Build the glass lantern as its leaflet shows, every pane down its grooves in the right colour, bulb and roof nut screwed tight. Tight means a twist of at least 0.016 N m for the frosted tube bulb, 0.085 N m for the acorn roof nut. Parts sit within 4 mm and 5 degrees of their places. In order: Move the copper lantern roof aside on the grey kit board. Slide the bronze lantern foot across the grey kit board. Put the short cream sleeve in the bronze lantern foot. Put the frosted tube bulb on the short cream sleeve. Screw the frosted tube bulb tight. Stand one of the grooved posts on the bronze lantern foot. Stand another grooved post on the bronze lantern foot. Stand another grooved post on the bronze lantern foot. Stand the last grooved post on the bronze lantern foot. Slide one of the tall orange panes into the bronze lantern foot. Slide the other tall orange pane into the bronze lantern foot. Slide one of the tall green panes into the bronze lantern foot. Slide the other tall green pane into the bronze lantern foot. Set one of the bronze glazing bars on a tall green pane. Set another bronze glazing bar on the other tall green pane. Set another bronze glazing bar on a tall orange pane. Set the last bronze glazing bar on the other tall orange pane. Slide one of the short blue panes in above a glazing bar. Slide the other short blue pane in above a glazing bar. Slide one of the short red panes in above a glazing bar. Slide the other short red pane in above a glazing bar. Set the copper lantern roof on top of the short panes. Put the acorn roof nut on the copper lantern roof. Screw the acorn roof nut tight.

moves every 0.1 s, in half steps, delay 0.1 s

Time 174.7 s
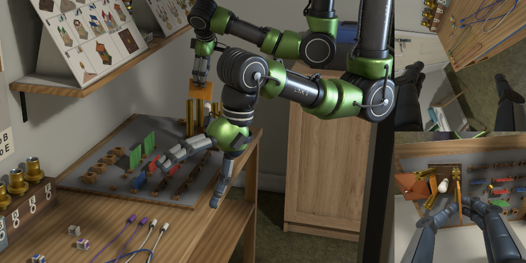C522 R500641700489599498469495405000t500491645i512508646m488507647e583605668 L494631504437571469563571532126t500575645i512426647m488426647e589605558

hold
hold
R502504499500498500500
R502508499499496503500
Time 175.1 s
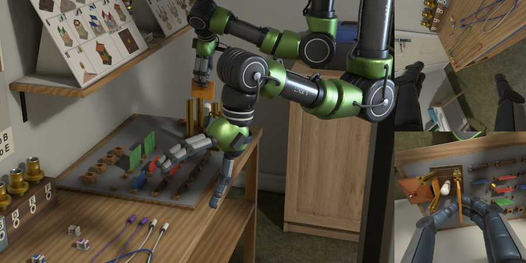C522 R501641700490599499464495407000t500491645i512508646m488507647e582605668 L494631504437571469563571532126t500575645i512426647m488426647e589605558

R502510499
R504510500
R504508500
R506506499
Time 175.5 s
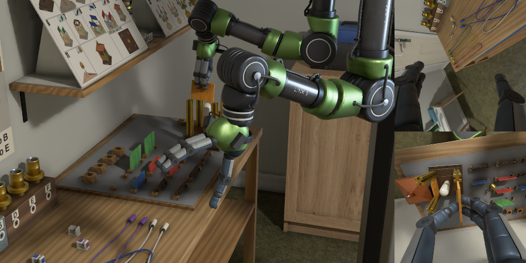C522 R501643700489599498466495406000t500491645i512508646m488507647e584605667 L494631504437571469563571532126t500575645i512426647m488426647e589605558

R506508498
R502510499499498498500
R496512502496498491500
R491510504494500485500
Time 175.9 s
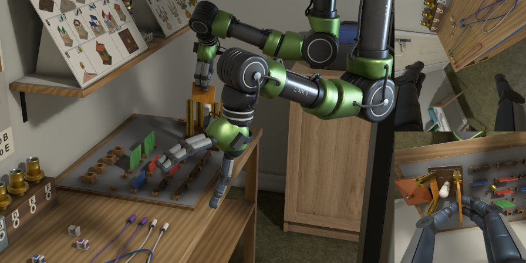C522 R501645700490599498466495406000t500491645i512508646m488507647e584605667 L494631504437571469563571532126t500575645i512426647m488426647e589605558

R491506504494500487500
hold
R499500503498500496500
hold
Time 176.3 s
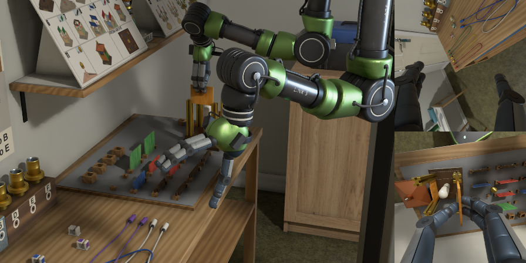C522 R500646700496600495466494406000t500491645i512508646m488507647e579605668 L494631504437571469564570532126t500575645i512426647m488426647e589605558

hold
hold
R502504499504500498500
R502512499508500499500
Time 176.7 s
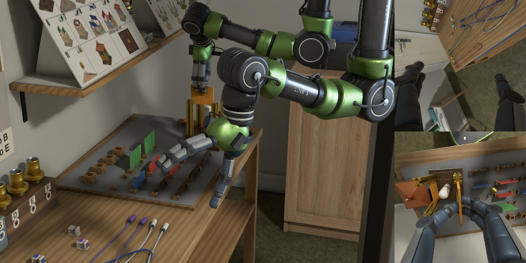C522 R500646700497600495466494406000t500491645i512508646m488507647e579605668 L494631504437571469563571532126t500575645i512426647m488426647e589605558

R501524497514500496500
R501534497519500494500
R500546496526500491500
R500556496532500488500
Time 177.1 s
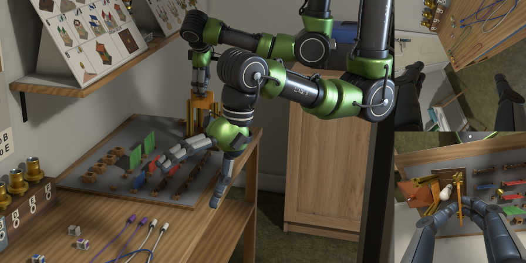C522 R500651700500600503466503406000t500491645i512508646m488507647e579605668 L494631504437571469563571532126t500575645i512426647m488426647e589605558

R500566496536500487500
R500570496538500488500
R499570494538500488500
R500566496538500488500
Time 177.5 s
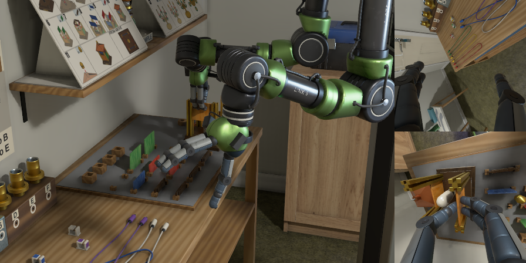C522 R500662700507597524467525409000t500490645i512508646m488507647e577605668 L494631504437571469563571532126t500575645i512426647m488426647e589605558

R500558496528500490500
R501550497519500494500
R502536499
R503526501504500498500t500507497i500497499m500494498
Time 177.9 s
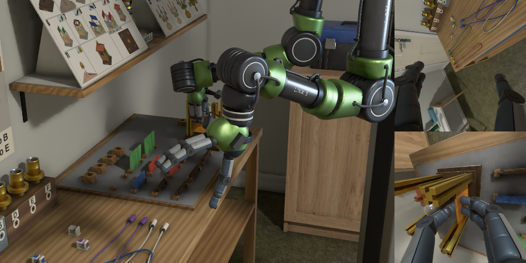C522 R500671699513591539469541414001t500490646i512508646m488507647e571605667 L494631504437571469563571532126t500575645i512426647m488426647e589605558

R503514503502500499500t500503499i500499500m500498499
R503508501t500499500i500501500m500501500
Rt500498500i500502500m500502500
Rt500497499i500504500m500504500
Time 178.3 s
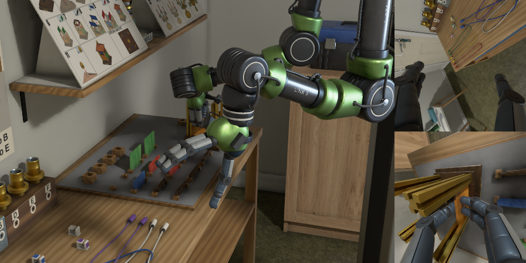C522 R500674699513591540469542415003t500488646i512508646m488508647e569604667 L494631504437571469563571532126t500575645i512426647m488426647e589605558

Rt500496499i500505500m500505500
Rt500496499i500506500m500507500
Rt500498500i500504501m500505500
hold
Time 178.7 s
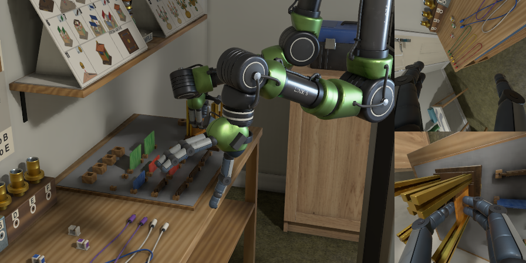C522 R500674700513591540469542415012t500484645i512513646m488513647e569604667 L494631504437571469563571532126t500575645i512426647m488426647e589605558

R503488501
R503470501
R502450499494500502500
R502434499487500506500
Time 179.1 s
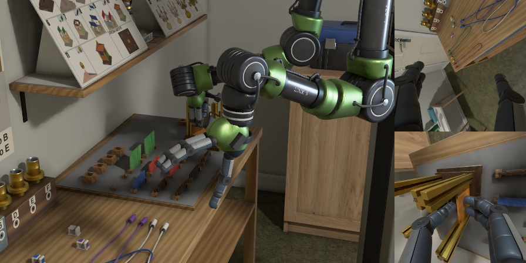C522 R500672700513591540469542415014t500484646i512515647m488515647e570605667 L494631504437571469563571532126t500575645i512426647m488426647e589605558

R501422497475500508500
R500412496466500512500
R498414494464496511500t500498500i500502500m500502500
R492428491468492512500
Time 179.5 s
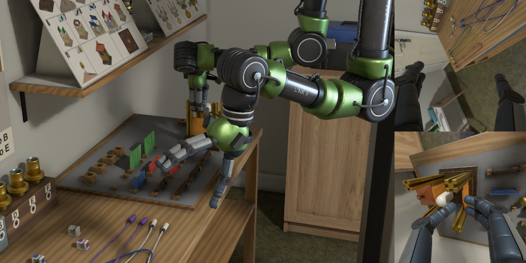C522 R499659699508596526467527410014t500484646i512515647m488515647e575605668 L494631504437571469563571532126t500575645i512426647m488426647e589605558

R478454479475478507500
R458482464482460503500
R438506448487440501500
R422524436492424501500
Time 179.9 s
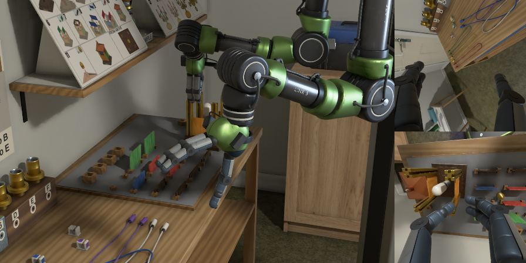C522 R494652694502599513481513403018t500482646i512517647m488517647e577605668 L494631504437571469563571532126t500575645i512426647m488426647e589605558

R413536429494414501500
R408542424494410501500
R406544423496408500500
R406544423496408500500
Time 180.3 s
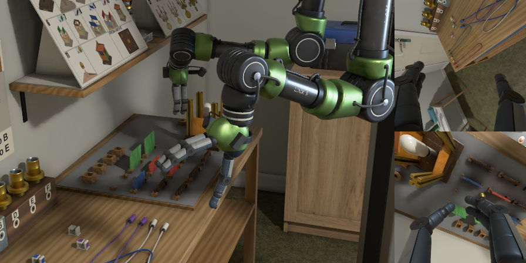C522 R479658682498600508529509405018t500482646i512517647m488517647e573605667 L494631504437571469563571532126t500575645i512426647m488426647e589605558

R403544422496406500500
R404546424496408500500
R407546425495410498500
R412548431494416496500
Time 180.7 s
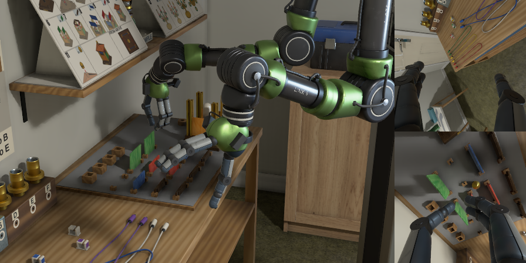C522 R463665669496600504574506433018t500482646i512517647m488517647e565604666 L494631504437571469563571532126t500575645i512426647m488426647e589605558

R425544443494430496500
R444540461496450495500
R464530478496470495500
R483518490
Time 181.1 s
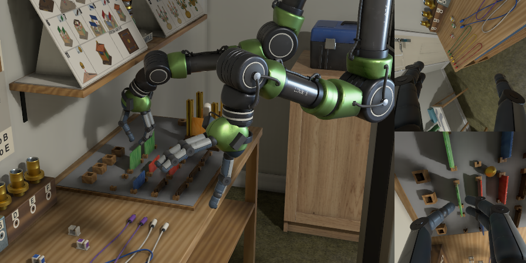C522 R451673660499600501594501465018t500482646i512517647m488517647e553601664 L494631504437571469563570532126t500575645i512426647m488426647e589605558

hold
R502502499498498501500
hold
hold
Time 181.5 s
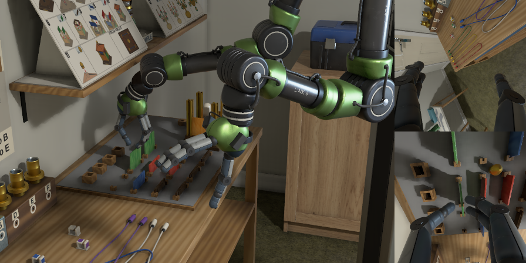C522 R449675659500600500595500469018t500482646i512517647m488517647e550599664 L494631504437571469563571532126t500575645i512426647m488426647e589605558

R504514500
R506530499t500505500i500495500m500495500
R504540500i500494500
R503538501t500506500m500495500
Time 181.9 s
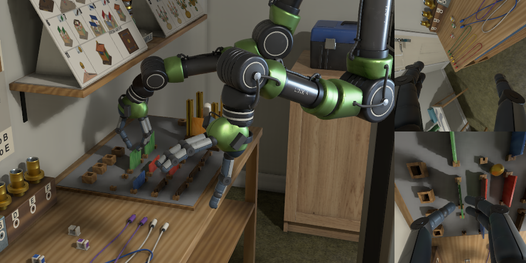C522 R450678659500600500595500469015t500484646i512515647m488515647e550599664 L494631504437571469563571532126t500575645i512426647m488426647e589605558

R502526499t500506500i500494500m500494500
Rt500506500i500494500m500495500
Rt500506500i500494500m500494500
R503500501t500503500i500495500m500494500
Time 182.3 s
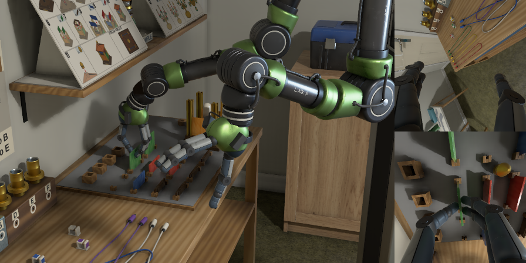C522 R450682659500600500595500469002t500490646i512509647m488510647e548599664 L494631504437571469563571532126t500575645i512426647m488426647e589605558

Rt500503498i500497498m500498498
Rt500506496i500495497m500496497
Rt500510495i500493496m500494497
hold
Rm500494498
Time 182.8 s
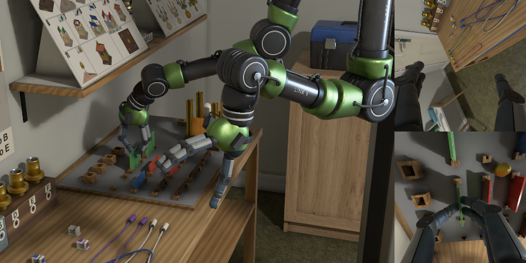C522 R450682659500600500595500469000t500491645i512508647m488508646e548599664 L494631504437571469563571532126t500575645i512426647m488426647e589605558

hold
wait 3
R501498502
hold
hold
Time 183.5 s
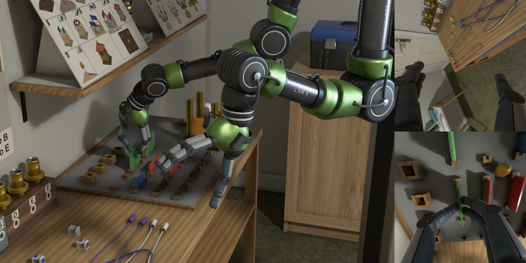C522 R450682659500600500595500469000t500491645i512508647m488508647e548599664 L494631504437571469563571532126t500575645i512426647m488426647e589605558

R503480501
R505462502
R514442503501500502500
R529426503
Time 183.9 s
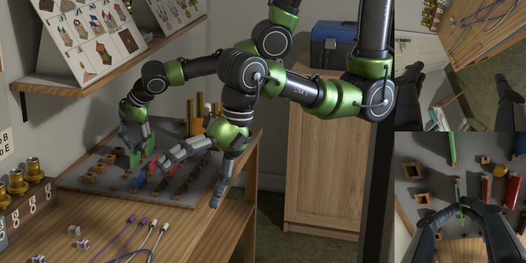C522 R450679659500600500595500469000t500491645i512508647m488508647e549599664 L494631504437571469563571532126t500575645i512426647m488426647e589605558

R552412504499500503500
R570398505497502503500
R582390508494502501500
R586384508493502499500
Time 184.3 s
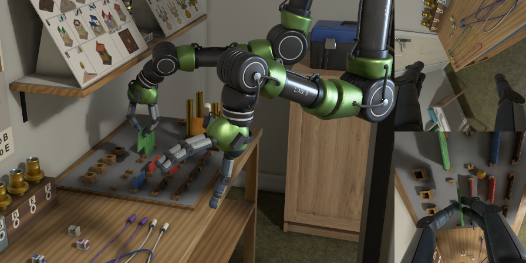C522 R458664660498600499595502469000t500491645i512508647m488508647e560603665 L494631504437571469563571532126t500575645i512426647m488426647e589605558

R585386511494502496500
R578394510493502494500
R565410509495502493500
R551430506495502493500
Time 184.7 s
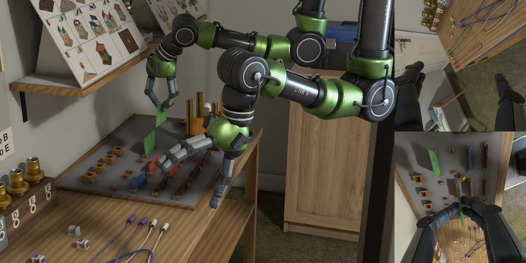C522 R472645661499600495594499467000t500491645i512508647m488508647e573605667 L494631504437571469563571532126t500575645i512426647m488426647e589605558

R532458504
hold
R507492501
R503496501
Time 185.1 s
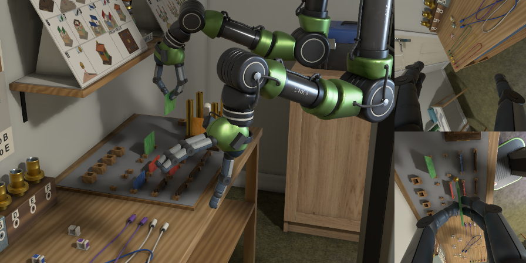C522 R477638662501600494594497467000t500491645i512508647m488508647e576605667 L494631504437571469563571532126t500575645i512426647m488426647e589605558

hold
hold
B499497500
B495487500
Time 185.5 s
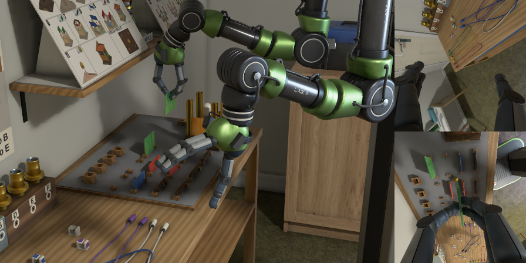C522 R477638662501600494594496467000t500491645i512508647m488508647e576605667 L494631504437571469563571532126t500575645i512426647m488426647e589605558

B491474500
B487461500
B483452499
B480446499
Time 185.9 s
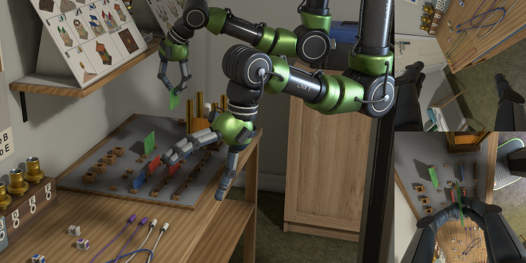C522 R481638674502600494594497467000t500491645i512508647m488508647e579605677 L498632516437571469564570532126t500575645i512426647m488426647e592605569

B480444500
B482446500
Rt500507497m500493497 B484453499
B486462499
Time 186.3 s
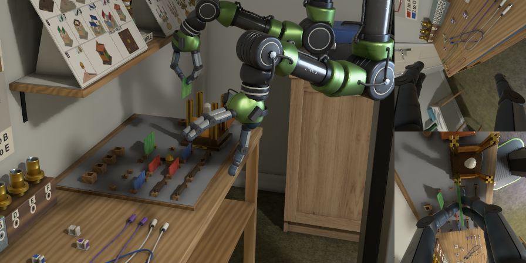C522 R489638700501600493594496466000t500491645i512508647m488508647e587605702 L506631542437571469563571531126t500575645i512426647m488426647e599605593

R499498494 B490474500
B496487500
hold
hold
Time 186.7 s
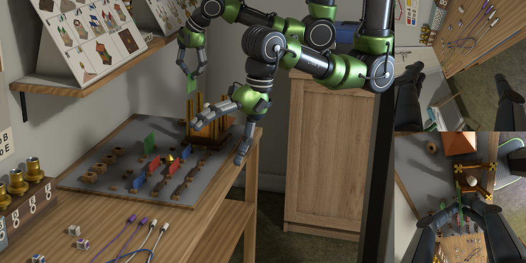C522 R492638710501600493594496466000t500491645i512508647m488508647e590605714 L509631552437571469563571531126t500575645i512426647m488426647e603605605

hold
hold
hold
hold
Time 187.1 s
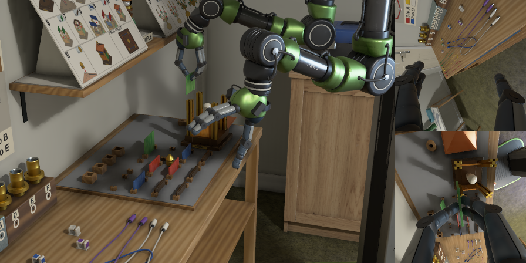C522 R491638709502600494594496466000t500491645i512508647m488508647e590605714 L508631550437571469564570532126t500575645i512426647m488426647e603605605

hold
hold
hold
R507506512498502501500
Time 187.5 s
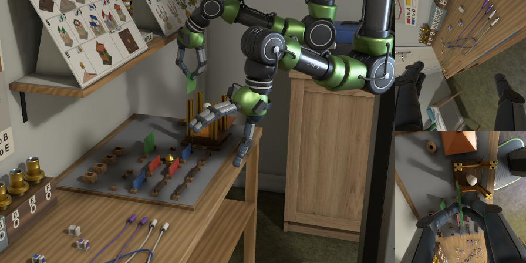C522 R491638709501600493594496466000t500491645i512508647m488508647e590605714 L508631551437571469564571531126t500575645i512426647m488426647e603605605

R514512527496502500500
R517516534493502499500
R514514533493502499500
R510510522496502500500
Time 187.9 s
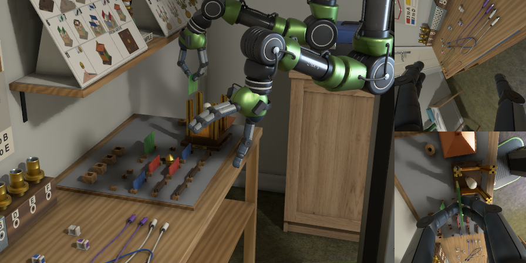C522 R493640713502600491594495465000t500491645i512508647m488508647e592605714 L508631551437571469564571531126t500575645i512426647m488426647e603605605

hold
hold
hold
hold
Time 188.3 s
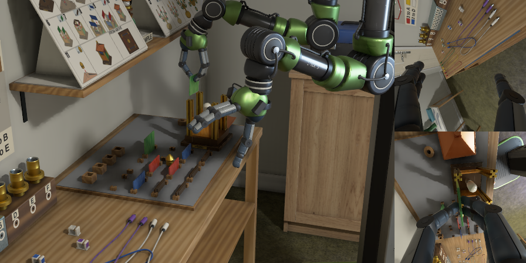C522 R494641715502599489593495465000t500491645i512508647m488508647e593605715 L508631551437571469564571531126t500575645i512426647m488426647e603605605

hold
R504504500499502498500
R504508500499504498500
R504510498499504498500
R502510499
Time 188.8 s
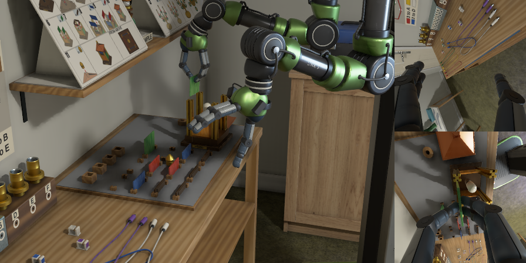C522 R494642715502599489593494463000t500491645i512508647m488508647e593605715 L508631551437571469564571531126t500575645i512426647m488426647e603605605

R503508503
R504508505
R504508505502500499500
R503510501504500498500
